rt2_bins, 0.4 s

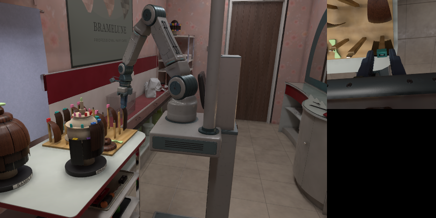R 439 -198 974, 8 0 -100, -5 -100 -1, 29. Base. Camera -76 1142 1355, 19 -94 -27, -98 -20 2

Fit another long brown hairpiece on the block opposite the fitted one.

0 129 128 128 128 128 128 226 128 128 128
